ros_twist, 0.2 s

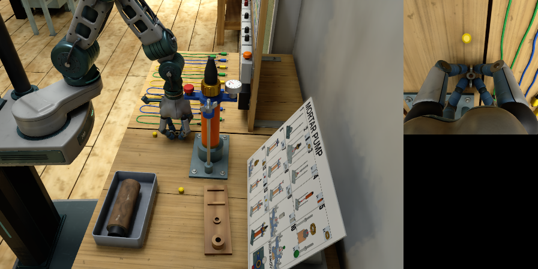R 455 87 18, 0 0 -100, 77 64 -1, 28, tips 0 -23 158, 24 0 157, 0 24 157, -23 0 157. Base. Camera 542 -793 794, 0 74 -67, 100 -1 -1

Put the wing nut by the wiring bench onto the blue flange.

twist: {linear: {x: 0.000, y: 0.000, z: 0.000}, angular: {x: 0.00, y: 0.00, z: 0.00}}
gripper: {position: 0.018}
thumb: {thumb_x: 0.000, thumb_y: 0.008, thumb_z: 0.001}
index: {index_x: 0.000, index_y: 0.000, index_z: 0.000}
middle: {middle_x: 0.000, middle_y: -0.008, middle_z: 0.000}
ring: {ring_x: 0.000, ring_y: 0.000, ring_z: 0.000}
cmd_vel: {linear: {x: 0.000, y: 0.000}, angular: {z: 0.00}}
